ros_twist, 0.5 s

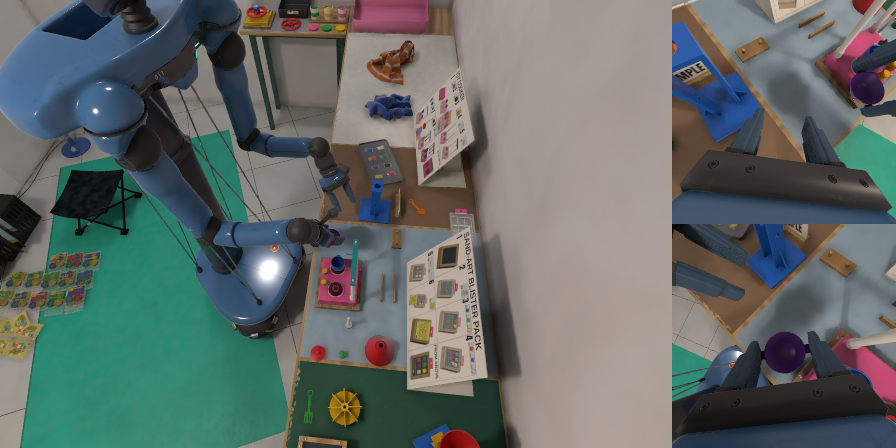R 507 -23 107, 22 54 -81, 92 -38 -1, 65. L 503 117 104, 55 -34 -77, -53 -85 0, 54. Base. Camera 779 -629 1191, -21 50 -84, 94 35 -3

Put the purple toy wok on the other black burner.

right_twist: {linear: {x: -0.003, y: -0.196, z: 0.108}, angular: {x: -0.04, y: -0.02, z: -0.78}}
right_gripper: {position: 0.055}
left_twist: {linear: {x: 0.000, y: 0.000, z: 0.000}, angular: {x: 0.00, y: 0.00, z: 0.00}}
left_gripper: {position: 0.054}
cmd_vel: {linear: {x: 0.000, y: 0.000}, angular: {z: 0.000}}
